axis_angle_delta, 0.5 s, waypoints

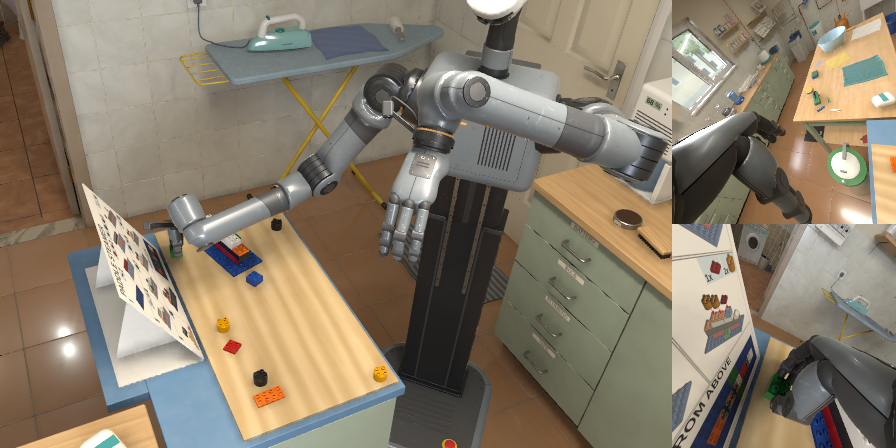R 309 -689 59, 4 -8 -100, -82 -57 1, 25, tips 16 25 123, 25 66 125, 6 67 124, -13 41 58. L 593 -45 538, 0 0 -100, -100 0 0, 96, tips 17 13 122, 29 -106 123, 6 -107 125, -18 -107 121. Camera 1415 114 1191, -75 -25 -62, -35 93 5

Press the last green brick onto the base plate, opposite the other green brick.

right position: -0.5 0.7 1.5; rotation: 0.00 0.00 1.00 20.8; gripper: 1.1; thumb: 0.5 3.1 -1.1; index: -0.1 -1.7 -0.6; middle: 0.0 -1.5 -0.6; ring: 0.0 0.0 -0.1
left position: -0.1 0.0 0.0; rotation: -0.12 -0.30 -0.95 0.2
